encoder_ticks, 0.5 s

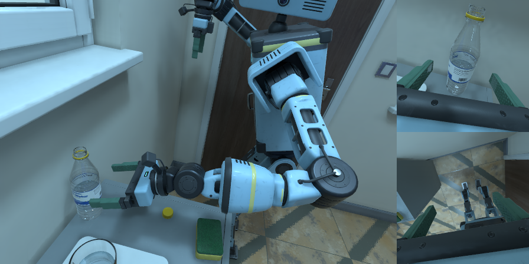R joints 138 2 -85 88 -61 96 -90, 358 72 353, 0 0 -100, 0 -100 0, 110. L joints -27 60 36 106 -138 10 -155, 449 615 118, 96 12 -27, 12 -99 -1, 110. Torso joints 469. Camera 215 960 537, 8 -85 -53, -97 -18 14
3613,2066,1084,3052,1356,3143,1021,110,1737,2729,2456,3251,475,2157,281,110,469

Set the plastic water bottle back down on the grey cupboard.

3614,2066,1084,3052,1356,3143,1021,110,1506,2678,2670,3370,541,2151,270,110,469
